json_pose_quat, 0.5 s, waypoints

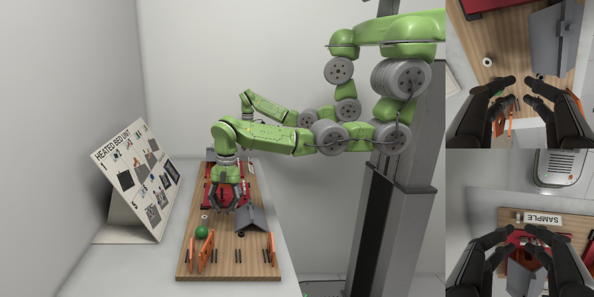R 440 -374 121, 0 1 -100, -9 100 1, 16, tips 18 -16 147, 18 16 147, -18 16 147, -18 -16 147. L 574 199 111, 3 8 -100, -98 22 -1, 13, tips 18 15 147, 18 -15 147, -18 -15 147, -18 14 147. Base. Camera 596 977 582, -2 -94 -33, -100 2 -1
{"right": {"position": [0.440, -0.374, 0.121], "rotation": [0.001, 0.046, -0.999, -0.003], "gripper": 0.016, "thumb": [0.018, -0.016, 0.147], "index": [0.018, 0.016, 0.147], "middle": [-0.018, 0.016, 0.147], "ring": [-0.018, -0.016, 0.147]}, "left": {"position": [0.574, 0.199, 0.111], "rotation": [0.038, -0.625, 0.779, 0.022], "gripper": 0.013, "thumb": [0.018, 0.015, 0.147], "index": [0.018, -0.015, 0.147], "middle": [-0.018, -0.015, 0.147], "ring": [-0.018, 0.014, 0.147]}, "base": [0.000, 0.000, 0.000]}

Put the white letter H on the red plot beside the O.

{"right": {"position": [0.437, -0.378, 0.078], "rotation": [0.001, 0.022, -1.000, 0.000], "gripper": 0.015}, "left": {"position": [0.620, 0.305, 0.110], "rotation": [0.003, -0.592, 0.806, 0.004], "thumb": [0.018, 0.014, 0.146]}}
